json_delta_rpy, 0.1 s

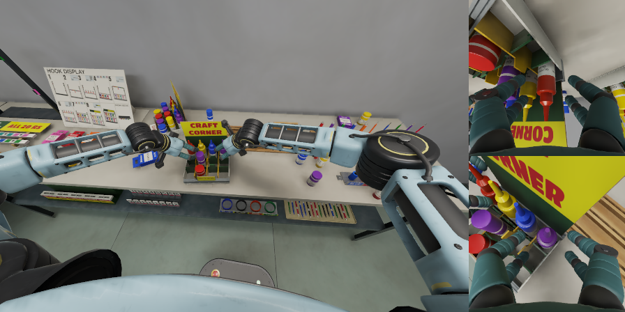R 555 113 99, 38 45 -81, 78 -63 2, 62, tips 18 -39 131, 19 39 131, -19 38 131, -19 -38 131. L 525 273 100, 54 -23 -81, 39 92 0, 63, tips 18 39 131, 19 -39 131, -19 -39 131, -19 38 131. Base. Camera 129 13 598, 62 9 -78, 15 -99 0

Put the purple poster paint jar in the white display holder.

{"right": {"position": {"x": 0.2, "y": -0.1, "z": 1.6}, "grip": 0.56}, "left": {"position": {"x": 0.0, "y": 0.4, "z": 1.6}, "grip": 0.55}}
